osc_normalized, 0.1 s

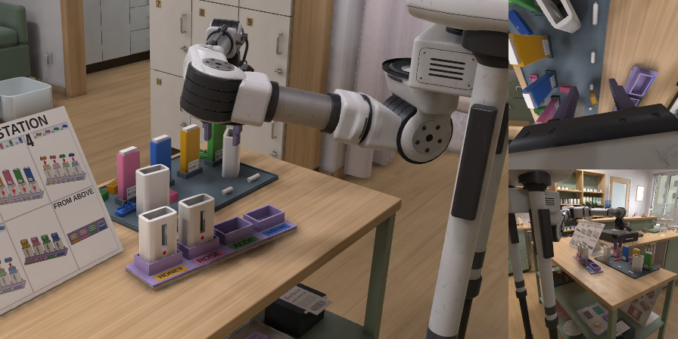R 672 -122 154, 0 1 -100, -100 -7 0, 56. Base. Camera 18 1185 702, 37 -84 -39, -91 -42 5

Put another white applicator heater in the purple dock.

[0.045, -0.146, -0.008, 0.006, 0.000, 0.071, -0.03, 0.000, 0.000, 0.000]
